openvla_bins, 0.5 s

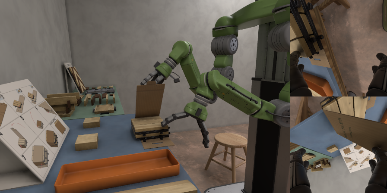R 11 -34 867, -66 75 4, -14 -7 -99, 126, tips 18 -88 138, 18 89 137, -18 88 138, -18 -88 138. L 157 164 746, -43 90 9, 90 43 -3, 126, tips 18 96 131, 18 -96 132, -18 -96 133, -18 95 133. Base. Camera 1125, -4 -98 -19

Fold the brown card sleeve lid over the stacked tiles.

130 168 98 154 122 100 255 128 128 128 128 128 129 128 128 128 128 128 128 165 125 91 128 128 128 254 128 128 128 128 128 128 128 128 128 128 128 128 128 128 128
